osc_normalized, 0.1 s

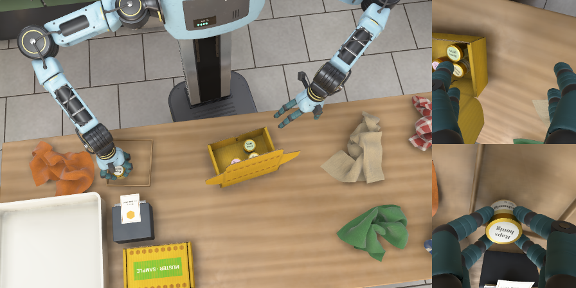R 402 -430 52, 18 0 -98, -2 100 0, 20, tips 19 -18 130, 19 18 130, -19 19 130, -19 -19 130. L 417 177 151, 3 -27 -96, -6 96 -27, 112, tips 19 66 131, 19 -66 131, -19 -66 132, -19 66 131. Base. Camera 863 -200 1411, -32 7 -94, 27 96 -2

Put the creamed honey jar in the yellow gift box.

[0.005, 0.059, 0.117, 0.000, 0.000, 0.000, 0.91, 0.001, 0.006, -0.003, 0.000, -0.007, -0.004, 0.000, -0.008, -0.004, 0.000, 0.008, -0.004, 0.000, -0.002, 0.000, 0.000, 0.000, 0.000, -1.00, 0.000, 0.000, 0.000, 0.000, 0.000, 0.000, 0.000, 0.000, 0.000, 0.000, 0.000, 0.000, 0.000, 0.000, 0.000]
